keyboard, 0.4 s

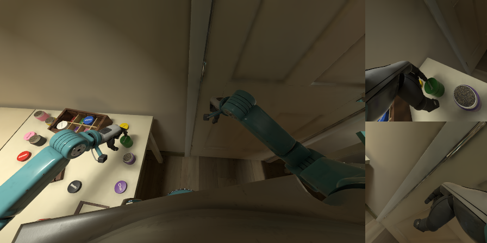R 137 478 341, 0 100 1, -6 -1 100, 33, tips 16 14 124, 15 79 125, 6 44 74. L -284 550 246, -1 100 1, -33 1 -94, 38, tips 15 -10 125, 15 -83 125, 6 -43 74. Base. Head -9 57. Camera 620, 0 84 54, 100 0 0

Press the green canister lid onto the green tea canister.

R> x1 L> a5 f12 s14 x1
